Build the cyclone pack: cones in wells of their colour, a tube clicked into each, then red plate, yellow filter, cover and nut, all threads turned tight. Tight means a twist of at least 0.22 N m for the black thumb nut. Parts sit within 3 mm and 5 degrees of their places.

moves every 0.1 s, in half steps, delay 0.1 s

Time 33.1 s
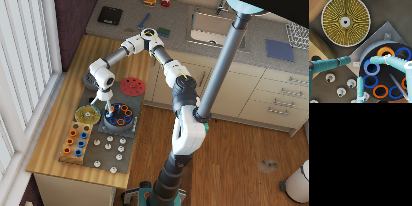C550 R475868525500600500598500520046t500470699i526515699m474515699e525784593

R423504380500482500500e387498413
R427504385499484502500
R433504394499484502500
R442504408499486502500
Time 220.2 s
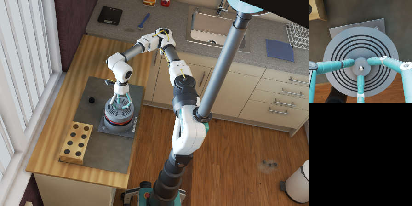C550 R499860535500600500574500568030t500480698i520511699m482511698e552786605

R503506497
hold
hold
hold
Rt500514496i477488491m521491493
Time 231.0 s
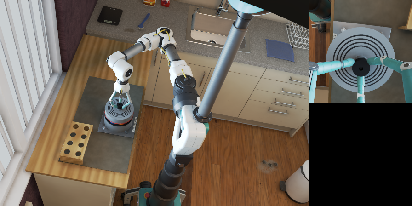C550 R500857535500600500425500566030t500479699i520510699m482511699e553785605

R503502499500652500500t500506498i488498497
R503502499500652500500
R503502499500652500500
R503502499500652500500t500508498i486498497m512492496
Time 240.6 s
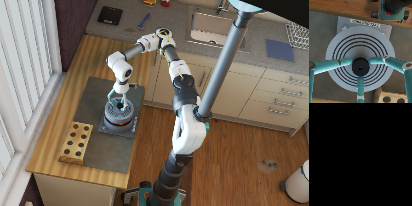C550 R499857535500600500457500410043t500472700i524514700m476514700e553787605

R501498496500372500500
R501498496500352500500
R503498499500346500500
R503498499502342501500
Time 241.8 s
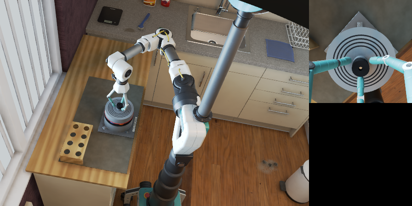C550 R499857535500600500595500531043t500472699i524514700m476514700e552787605

R501498498500342500500
R503498499500342500500
R503498497500340500500
R503498497500340500500
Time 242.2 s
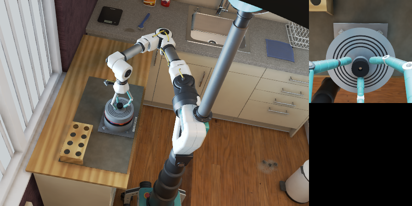C550 R499857535500600500542500591043t500472699i524514700m476514700e552787605

R503498497500340500500
R501498496500342500500
R501496496500342500500e511494506
R501496496500342500500
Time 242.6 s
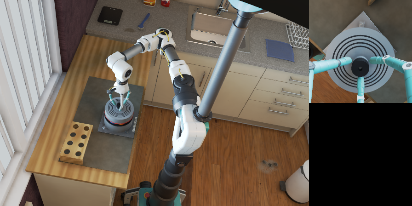C550 R499857535500600500462500593043t500472699i524514700m476514700e552787605

R501496496500342500500
R503498499500342500500
R503498499500340500500
R503498499500340500500t500502500i497498500m503498500
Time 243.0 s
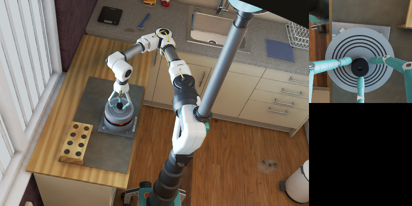C550 R499857535500600500407500536043t500472699i524514700m476514700e552786605

R503498497500340500500t500504500i495497500m505497500
R503498497500356500500t500504500m505497500
R503498497500432500500t500504500
R503498497500522500500t500505499i493496498m507496498e507492503
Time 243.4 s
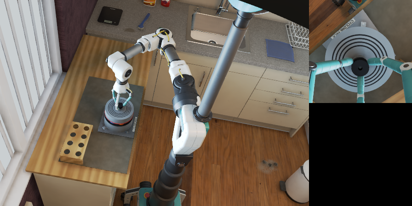C550 R499857535500600500407500464033t500476699i519512700m480512700e553787605

R501498496500596500500t500510497i486491495m515491495
R501496496500636500500t500508497i487492495m513492495
R501496496500652500500t500507498i489494496m510492496
R503496497500656500500i490495497
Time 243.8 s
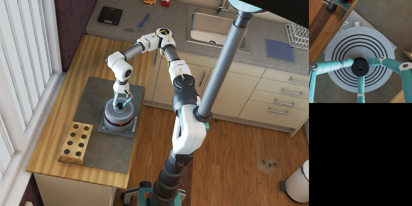C550 R499857535500600500402500518030t500478698i518510699m482511699e553786605

R503496497500658500500t500509498i487494496m512491496
R503496497500658500500t500510497i486493495m514491495
R501496496500660500500
R501496496500660500500
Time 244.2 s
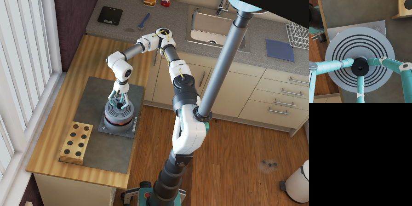C550 R499857535500600500446500584029t500478698i518510699m482511699e553786605

R501496496500660500500
R501496496500658500500t500510497i486492495m515490494
R501496496500658500500e509492503
R501496496502658501500t500511497
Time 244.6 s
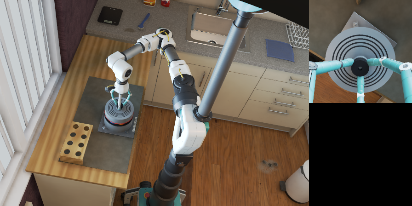C550 R499858535500600500525500597029t500478698i517511699m482511699e553787605

R500496496502660501500
R500496496502660501500
R499496497500660500500
R501496498499660502500i485491495m515488494
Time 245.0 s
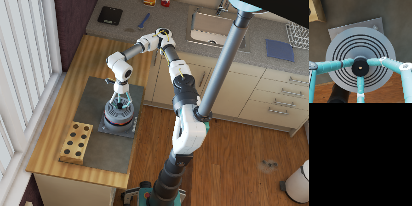C550 R499858535500600500588500548029t500479698i517511699m482511699e552786605

R501494498499660502500
R501496498502660501500
R501496498500658500500
R501496498500658500500t500509498i486492495m514489495
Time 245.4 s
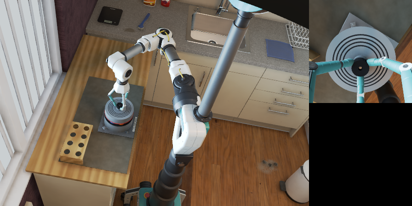C550 R499858535500600500595500468029t500479698i517511699m482511699e552787605

R501494498500658500500
R501494498500660500500e507492503
R501496498500660500500t500508498i487492496m513490495
R501496498500660500500t500506498i491494497m509493496
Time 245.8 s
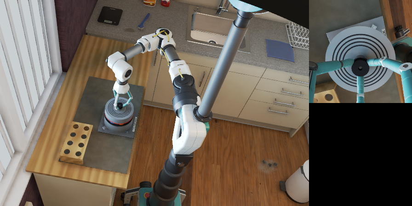C550 R499858535500600500542500409029t500479699i518511699m482511699e552786605

R503496499500660500500t500502499i496498499m503498499
R503496499500652500500t500499500i500501500m499500500
R503496499500614500500t500499500i500501500m498500500
Rt500498500i501501500m498500500
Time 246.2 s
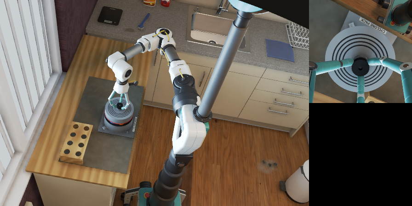C550 R499857535500600500466500406033t500477699i520511700m481511699e553786605

Rt500498500i501502499m498501500
Rt500497500i502502499m497502500
Rt500498500
Ri503501500m497502500
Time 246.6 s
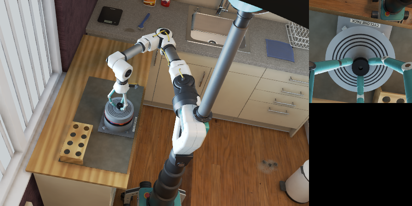C550 R499857535500600500454500411039t500474699i522513699m478513699e553786605

R503498497500494500500t500499500
R503496497500456500500t500499501
R501496496502412501500i501500501
R501496496502376501500
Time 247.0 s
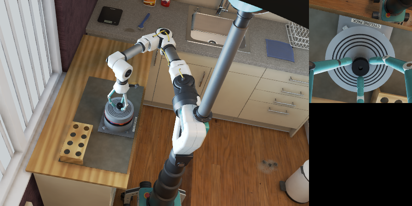C550 R499857535500600500468499405042t500473699i524514699m476514699e553786605

R501498496502356501500
R503498499500350500500
R503498499500346500500
R503498499500346500500e509492503
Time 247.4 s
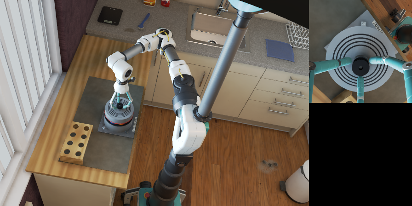C550 R499857535500600500542500409043t500473700i524514700m476514699e553787605

R503498497500346500500
R501498496502346501500
R501498496502346501500
R503498497502344501500
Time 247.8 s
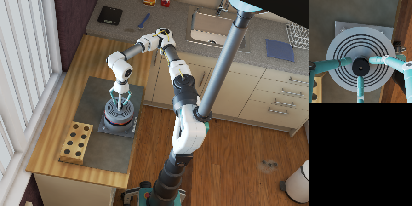C550 R499857535500600500594500466043t500473700i524514700m476514699e552786605

R503498497500344500500
R503496497500344500500
R501496498500346500500
R501496498500346500500
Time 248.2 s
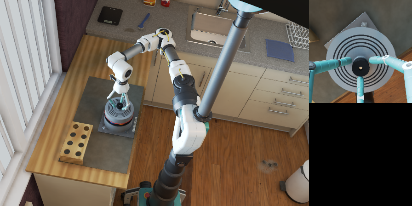C550 R499857535500600500590500545043t500473700i524514700m476514699e552787605

R503498499500346500500
R503498497500346500500
R503498497500346500500e511490506
R503498497500344500500
